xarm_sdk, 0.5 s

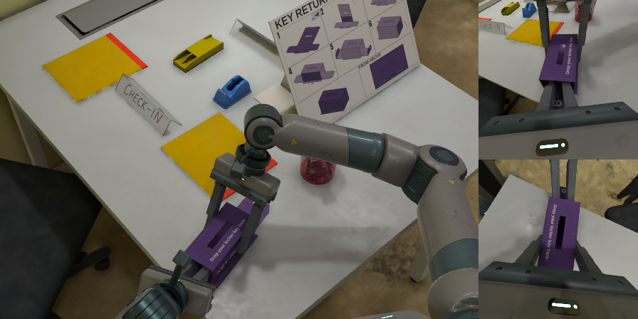R 572 -128 30, -19 43 -88, 90 44 2, 73. L 540 -55 19, 49 -60 -63, -77 -63 0, 18. Camera -63 219 1142, 55 -33 -77, -50 -86 1
right.set_servo_cartesian([572.2, -127.8, 29.7, 178.6, -27.9, 116.6])
right.set_gripper_position(482)
left.set_servo_cartesian([540.4, -55.1, 19.3, -179.9, -50.6, -50.7])
left.set_gripper_position(120)

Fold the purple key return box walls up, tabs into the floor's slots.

right.set_servo_cartesian([573.9, -129.5, 28.4, 178.6, -28.0, 116.6])
right.set_gripper_position(429)
left.set_servo_cartesian([520.6, -32.9, 32.3, -180.1, -47.5, -51.9])
